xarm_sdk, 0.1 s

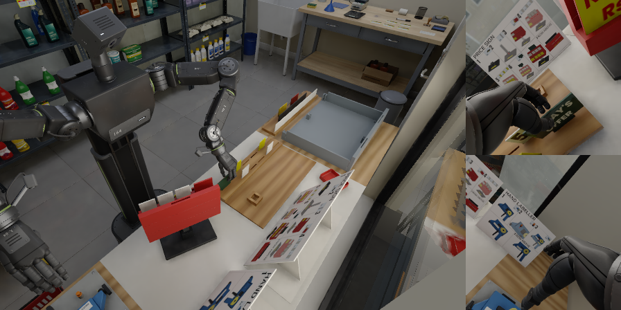R 551 -462 403, 0 0 -100, 100 0 0, 81, tips 13 -10 103, 18 89 104, 3 90 105, -11 90 102, -24 88 86. L 511 147 91, 1 0 -100, -100 0 -1, 16, tips 13 -25 105, 20 -53 106, 6 -53 105, -8 -34 55, -18 -33 50. Base. Camera 970 -412 937, -43 56 -70, 78 62 2
right.set_servo_cartesian([550.9, -461.7, 402.9, -179.9, 0.1, 90.0])
right.set_gripper_position(850)
right.move_thumb(12.5, -10.4, 103.3)
right.move_index(17.7, 89.0, 104.3)
right.move_middle(3.3, 89.6, 105.3)
right.move_ring(-10.5, 89.9, 102.2)
right.move_little(-23.7, 87.9, 85.8)
left.set_servo_cartesian([511.0, 146.6, 91.3, -179.7, -0.1, -90.1])
left.set_gripper_position(164)
left.move_thumb(12.5, -24.8, 104.9)
left.move_index(19.9, -53.0, 105.7)
left.move_middle(5.6, -53.0, 105.2)
left.move_ring(-8.1, -33.7, 55.1)
left.move_little(-17.8, -32.7, 50.0)
base.move(0.0, 0.0, 0.0)

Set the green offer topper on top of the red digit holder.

right.set_servo_cartesian([550.8, -461.6, 403.0, -179.9, 0.1, 90.0])
left.set_servo_cartesian([510.9, 146.5, 82.8, -179.6, -0.2, -90.1])
left.set_gripper_position(162)
left.move_thumb(12.7, -24.7, 104.9)
left.move_index(20.3, -52.7, 105.9)
left.move_middle(5.6, -52.5, 105.8)
left.move_ring(-8.1, -33.5, 54.6)
left.move_little(-17.6, -32.9, 49.9)
